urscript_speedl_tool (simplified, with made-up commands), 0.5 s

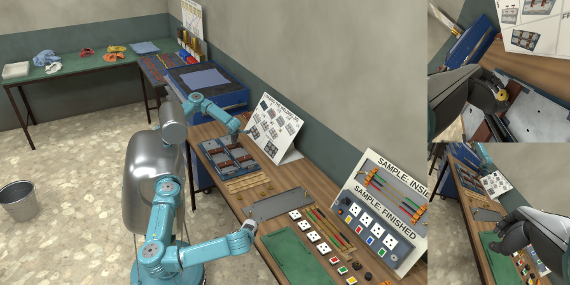R 101 1007 790, 12 97 23, 43 -26 87, 22, tips 15 29 124, 22 65 125, 4 65 125. L 86 1135 1609, 0 100 0, 6 0 -100, 31, tips 15 -24 125, 24 -70 126, 6 -69 125. Base. Camera 1198, -2 57 82, 100 4 0

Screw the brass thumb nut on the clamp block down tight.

right: speedl(in_tool([0.000, 0.000, 0.000, 0.00, 0.00, 0.00]), a=5)
right: rq_move(196)
right: set_thumb([0.000, 0.000, 0.000])
right: set_index([0.000, 0.000, 0.000])
right: set_middle([0.000, 0.000, 0.000])
left: speedl(in_tool([0.000, 0.000, 0.000, 0.00, 0.00, 0.00]), a=5)
left: rq_move(241)
left: set_thumb([0.004, -0.048, -0.014])
left: set_index([-0.004, 0.030, -0.006])
left: set_middle([-0.001, 0.028, -0.007])
set_base([0.000, 0.000, 0.000])
